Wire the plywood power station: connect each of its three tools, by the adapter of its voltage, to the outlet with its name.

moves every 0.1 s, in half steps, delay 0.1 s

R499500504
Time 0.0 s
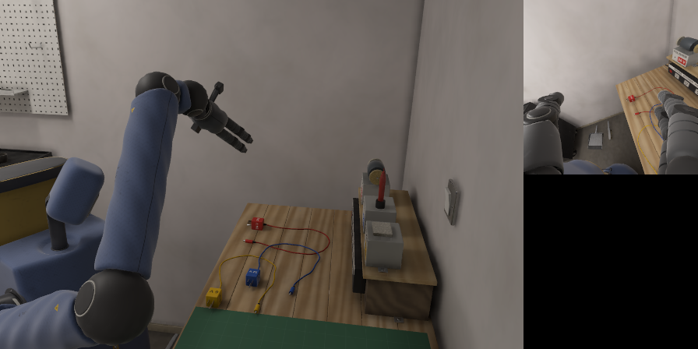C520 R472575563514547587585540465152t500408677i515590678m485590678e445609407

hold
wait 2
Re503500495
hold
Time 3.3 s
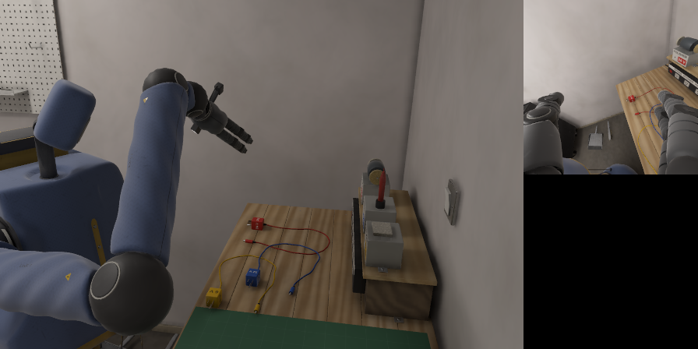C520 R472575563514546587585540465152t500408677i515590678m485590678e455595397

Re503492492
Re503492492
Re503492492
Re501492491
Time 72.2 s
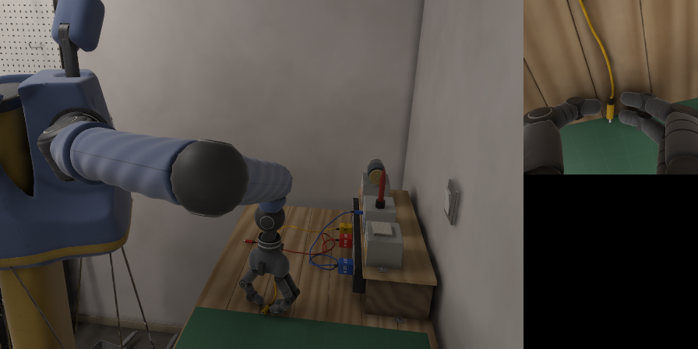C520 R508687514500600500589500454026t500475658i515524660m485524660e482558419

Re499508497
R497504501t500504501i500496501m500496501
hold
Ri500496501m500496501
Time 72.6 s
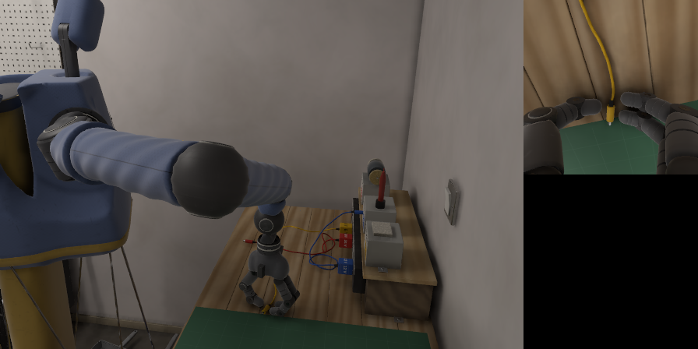C520 R508687514501600501589500454023t500477658i515522660m485522659e482558419

Rt500503500i500495500m500496500
Rt500503500i500495500m500495500
Ri500495500
Rt500503501i500496501m500496501
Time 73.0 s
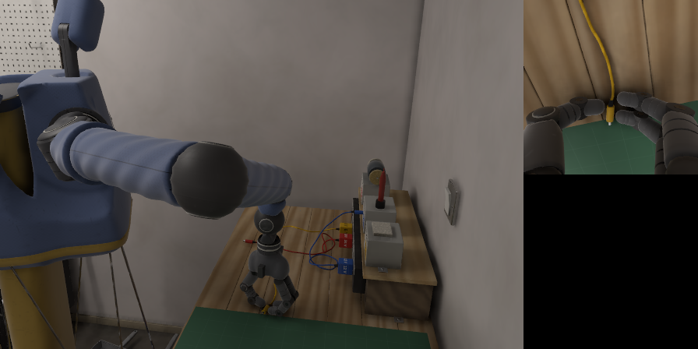C520 R508687514500600501589500455014t500480658i515517659m485517659e482558419

Rt500503501i500496501m500496501
Rt500503501i500496501m500496501
Rt500504500i500496500m500496500
Rt500499500i500495500m500500501
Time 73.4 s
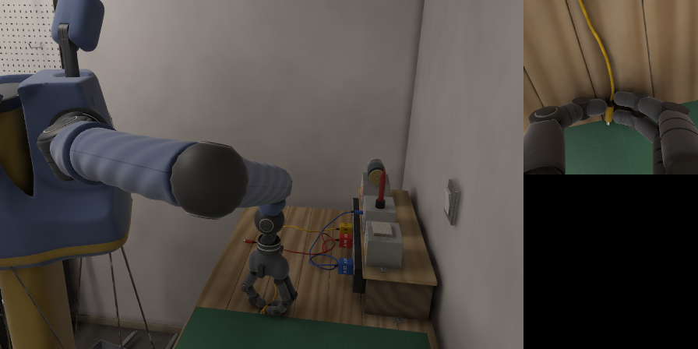C520 R508687514500600501589500455007t500483658i515513660m485513660e482558419

Ri500495500
R496504502
Ri500495501
hold
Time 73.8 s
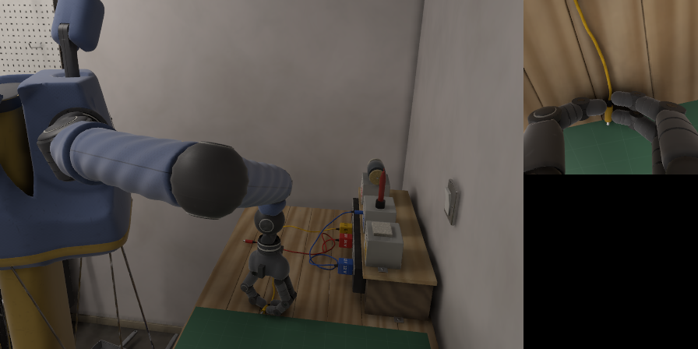C520 R508687514501600501589500454006t500482658i515509660m485512659e482558419

Ri500495501
Ri500495500
Rt500502500i500499500m500500501
Rt500504499i500499499m500498499
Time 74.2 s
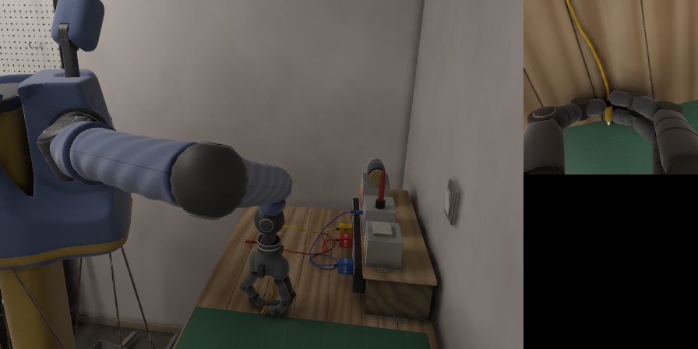C520 R508687514501600501589500454006t500481658i515506660m485513660e482558419

Rt500506498i500498498m500497499
Ri500497498m500496499
Rm500496499
hold
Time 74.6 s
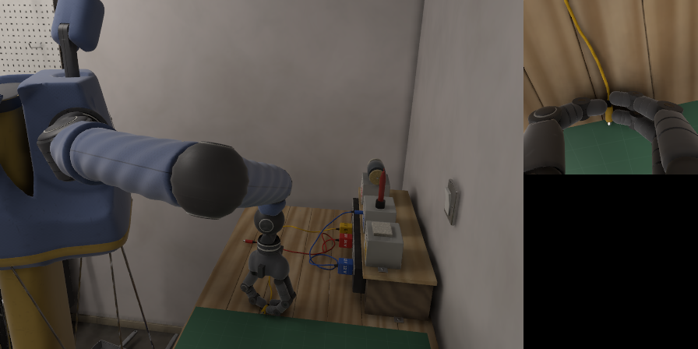C520 R508687514501600501589500454004t500483658i515507659m485512659e482558419

hold
R496496502t500510496i500492497m500492497
R496486502t500516491i500487493m500487494
R497478501500502500500t500520488i500483490m500483491
R497470501498504499500t500517490i500486491m500485492
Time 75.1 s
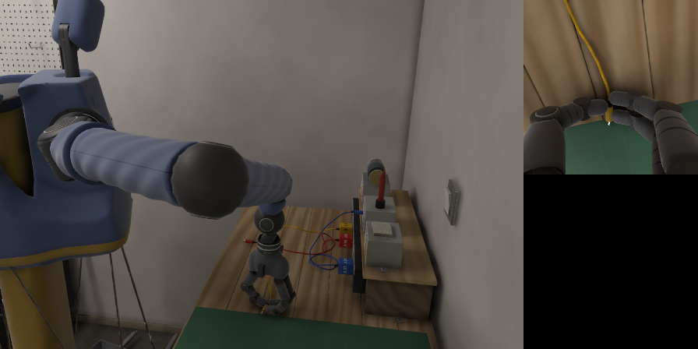C520 R508686514500600501589500454001t500485658i515506660m485512660e481558418

R498456503498506499500t500514492i500488493m500487493
R498442503500510500500t500512493i500489494m500489494
R499434502500516500500t500510495i500491496m500490496
R501434503501520498500t500508496i500493496m500492496e480476491
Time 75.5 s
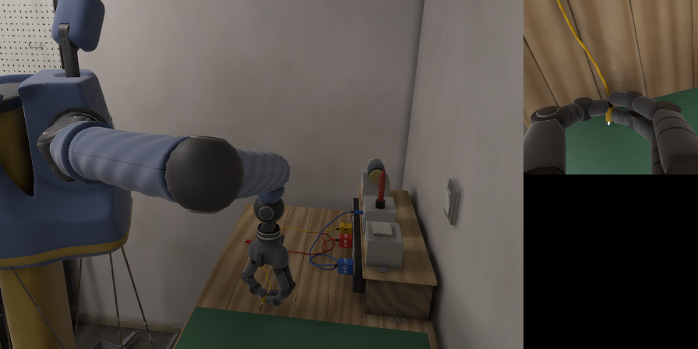C520 R508676514501600501586499449001t500485658i515506660m485512660e478554417

R504442508502530494500t500506497i500494497m500494497
R506454512502544490500t500504499i500496498m500495498
R513472514504558481500t500503499m500496498
R516484519506568477500t500504498e502496504
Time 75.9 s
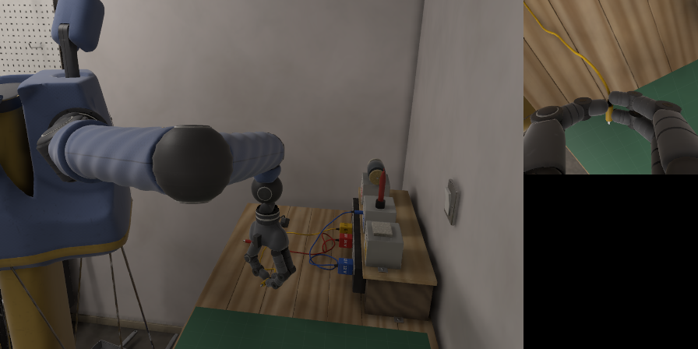C520 R509665515506600501572497431002t500485659i515506661m485512661e476550415

R518488523509576480500e509492508
R520486524514582483500e511494512
R523486523516584487500e514496512
R525486524520586489500e516494516
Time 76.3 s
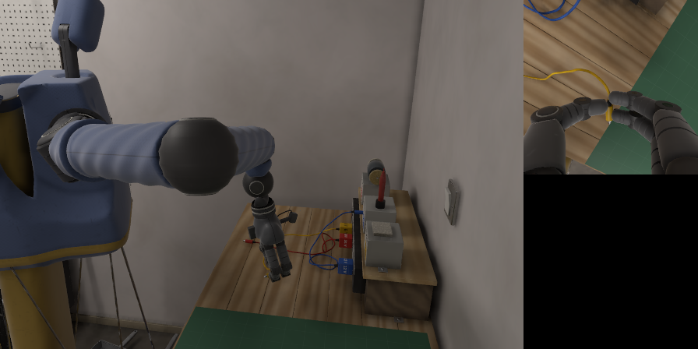C520 R514662519521598501523496403003t500484659i515506661m485512661e478548418

R525486524520588492500e517494517
R525486524521588495500e519494518
R523486523522586496500e516494519
R525486524522586496500e518494520
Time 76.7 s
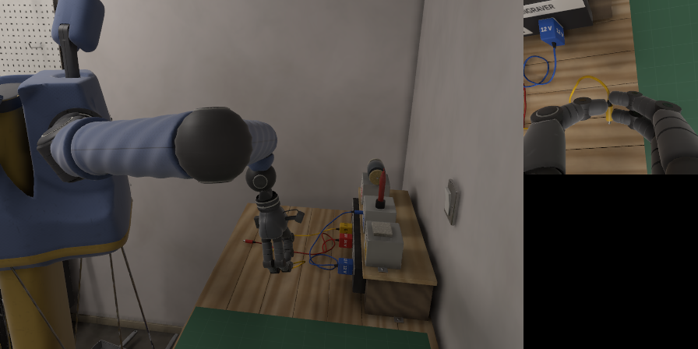C520 R521660525527596499452513413003t500484659i515506661m485512661e485545425

R525484524522586496500e518494520
R525484524524586497500e515494520
R525486524524586497500e515494517
R526486523523588499500e516496519
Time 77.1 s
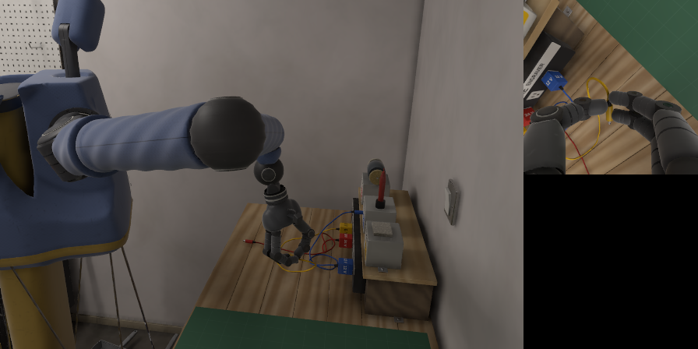C520 R527657530528596498410525464003t500484659i515506661m485512661e489542431

R526484523524588500500e513498516
R525484524524586500500e513500516
R525484524523586502500e515500517
R525486524524586504500e511488522
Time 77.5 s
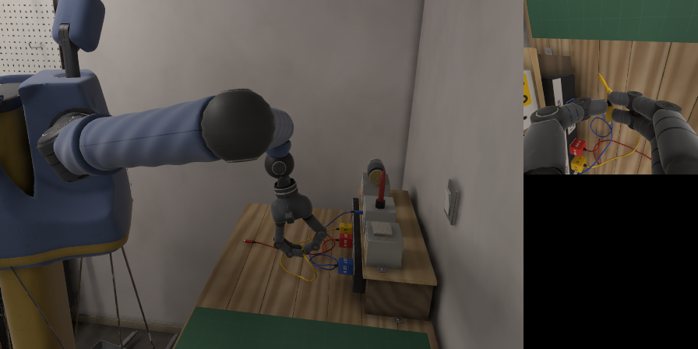C520 R533654535526596498408526531003t500484659i515506661m485512661e493540436

R527486524523586506500e507472525
R527484524521586508500e508480523
R527484524519586511500e514496519
R526486523517586517500e516506519
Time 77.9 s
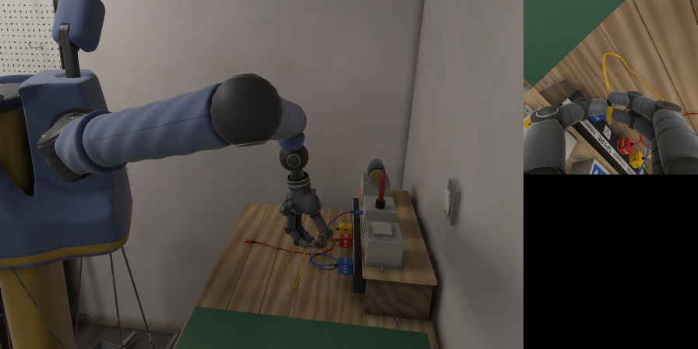C520 R540652540520598499447512584003t500484659i515506661m485512661e496536442

R526486523512584521500e519498528
R525486520507580525500e519478543
R529486518503570524500e520482541
R534488514502556521500e520500531
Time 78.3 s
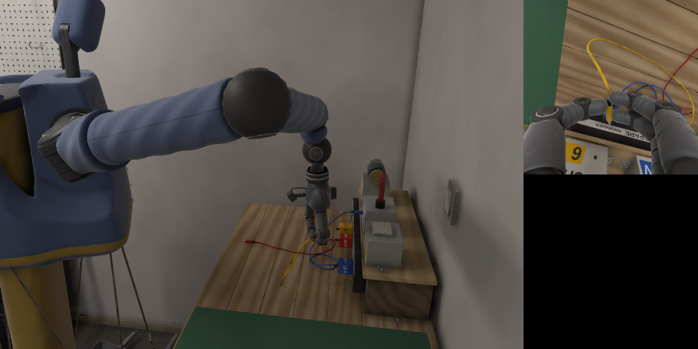C520 R545650543505600500498500600003t500484659i515506661m485512661e499533449

R547494503503538514500
R558494497500520507500
R553496493501508503500
R539498496
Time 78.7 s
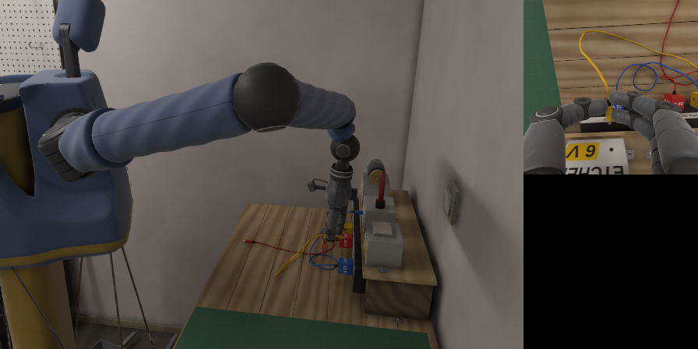C520 R557648544493600502529501596003t500484659i515506661m485512661e504534456

R527496497
R516496499
hold
hold
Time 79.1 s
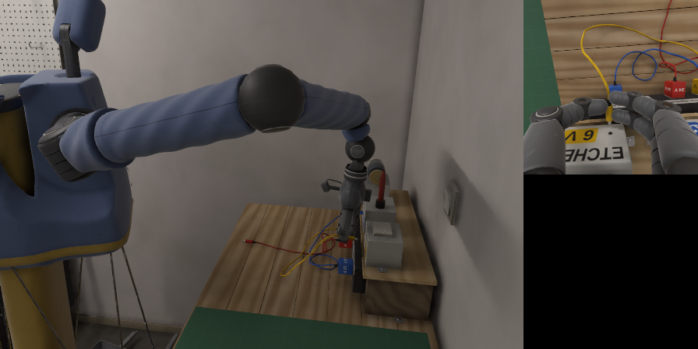C520 R562648543493600502530500595003t500484659i515506661m485512661e505534457

hold
R508496498498498496500
R515496496499496494500e501494506
R515496496499496494500e501496506
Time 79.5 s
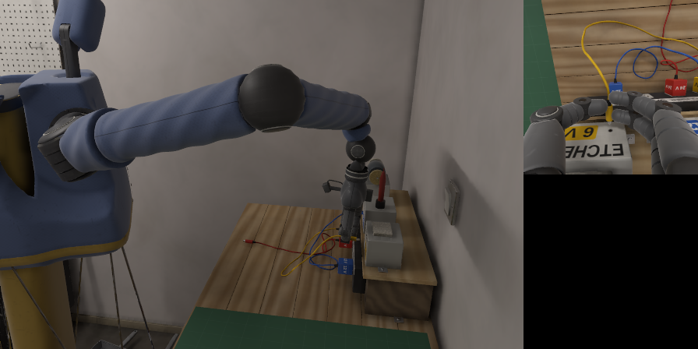C520 R564648543494600501529500596003t500484659i515506661m485512661e505534458

R511496498
R508504498
R510508500500498500500
R512504501
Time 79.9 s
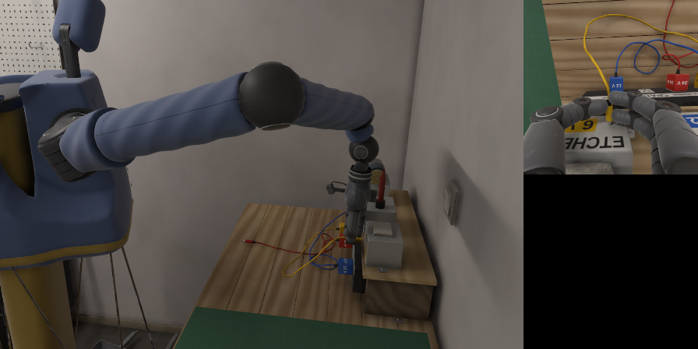C520 R567650542496600501527500596003t500484659i515506661m485512661e506534459

R513496499
R516496499
R516498499
R513498499m500495498
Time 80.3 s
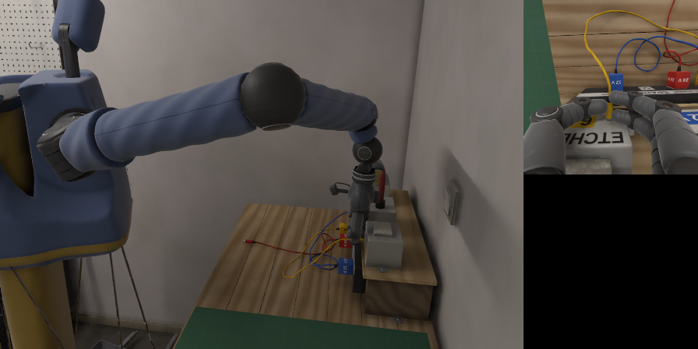C520 R569649542496600501526500596003t500484659i515507662m485512660e506534459

R511498498t500505497
R511498498t500506497i500494496m500495498
hold
Rt500507497i500493496m500494498
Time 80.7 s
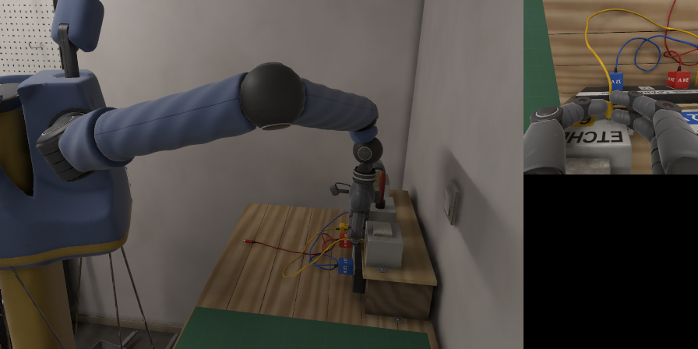C520 R569650542496600501525500597003t500484659i515507662m485511660e506534460

Rt500507496
hold
Rt500508496i500492495m500494497
hold
Rt500509495i500491494m500493496
hold
Rt500510494i500490494m500492496
hold
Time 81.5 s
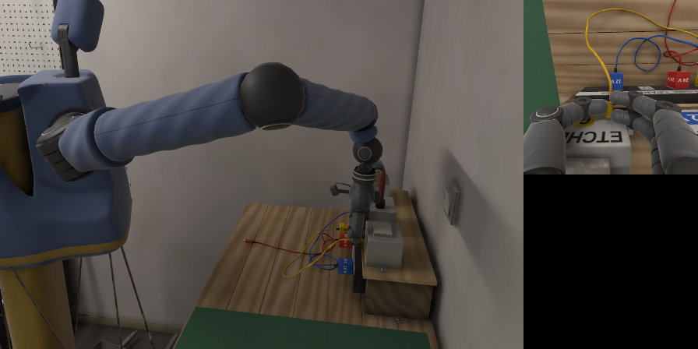C520 R569650542496600501525500597002t500484659i515507662m485511660e506534460

hold
R515496496t500512493i500489493m500491495
R518496495
hold
Rt500513492i500488492m500490495
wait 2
Rt500514491i500487491m500489494
hold
Rt500515491i500486491m500488494
hold
Rt500516490i500485490m500487493
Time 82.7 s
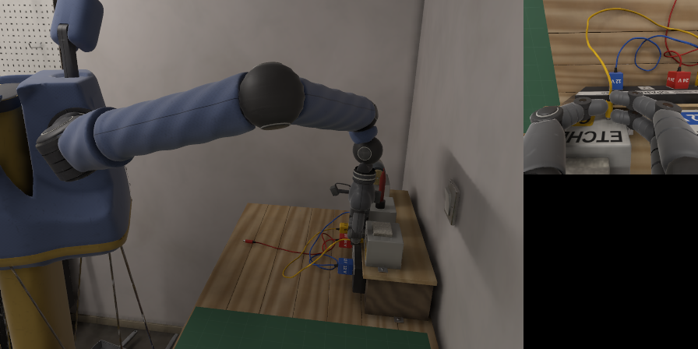C520 R569650542497600501525500597002t500484659i515507662m485511660e507534460

R512496496
R506496499t500517489
R499496502t500516490i500486490
Rt500509494i500495494m500495496
Rt500499498i500507497m500505499
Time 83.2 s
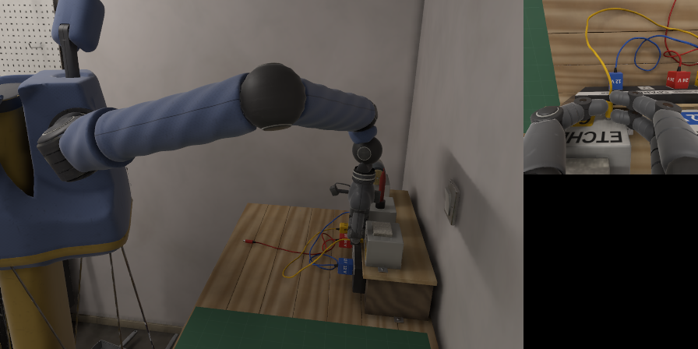C520 R569650542497600501525500597002t500484659i515508662m485511660e506534460

R500496500t500494499i500513498m500510500
Rt500492501i500513499m500510501
Rt500494501m500510501
Ri500503501m500510502
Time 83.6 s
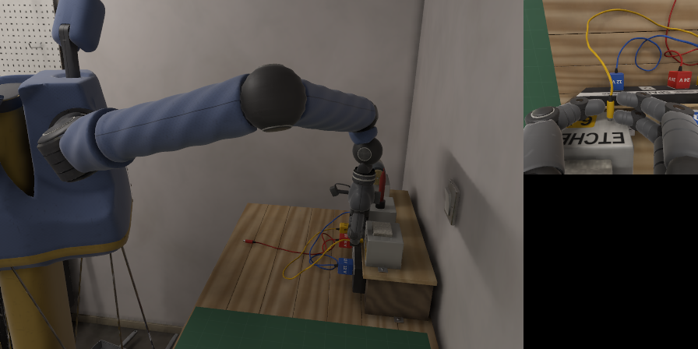C520 R569650541496600501526500597018t500478659i515520660m485517659e506534459

Rm500509502
R499496504498500496500m500508502
R494500501496494485500t500501500
R488504499495490475500m500505502e486494478
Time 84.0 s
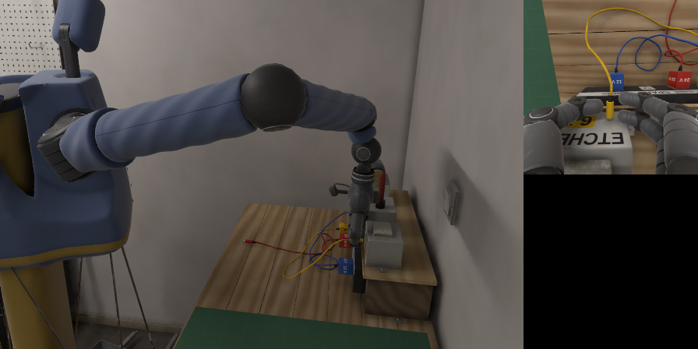C520 R569650541501600499524500597022t500477659i515521661m485523660e505534458

R484506499495488472500
R484504499494488477500m500498500
Rm500495499
R496498502501498496500
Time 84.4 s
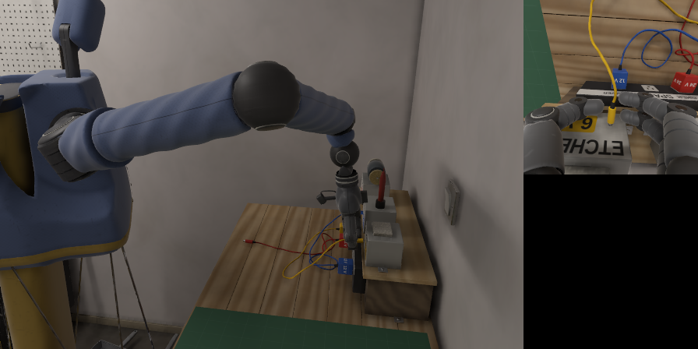C520 R567652541517599497517501599021t500478659i515521661m485524661e503533454

hold
R496496502500500500500
R498496503500502500500
R501496506500504500500
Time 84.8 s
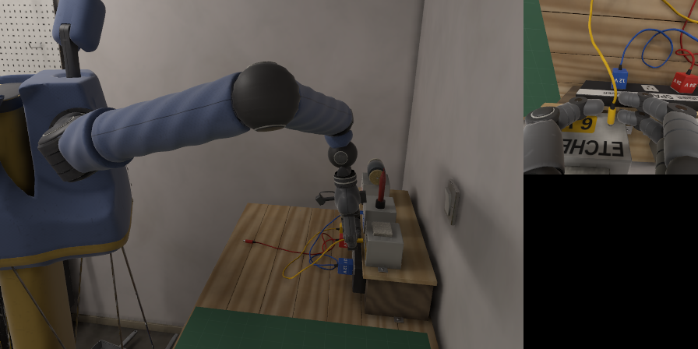C520 R567652541517598497517500599020t500478659i515521661m485521660e503533454

R501498506501506498500
hold
R498498503
Rt500501500i500497500m500497500
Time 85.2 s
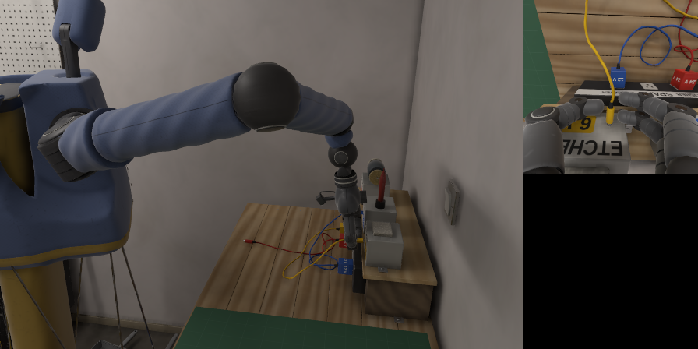C520 R568652542518598497520499598020t500478659i515521661m485521660e503533454

Rt500504500i500494500m500495500
Rm500495500
Rt500504500i500494500m500495500
R497496501t500503500i500494500m500495500
Rt500503500i500494500m500495500
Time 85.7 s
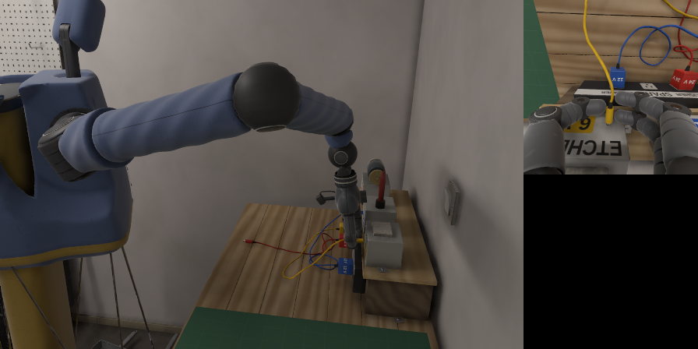C520 R568652542518598497520499598010t500482659i515514661m485515660e503533454

Rt500499500i500494500m500499500
Ri500494499m500500499
Ri500493499
Ri500493499
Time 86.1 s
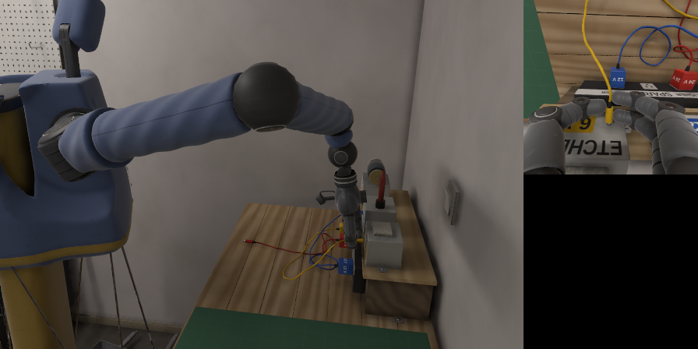C520 R568652542518598497520499598008t500481659i515509661m485514660e503533454

Rt500507497i500496497m500496498
Rt500512494i500493494m500491496
Rt500513493i500492494m500491496
Rt500514492i500490493m500490495
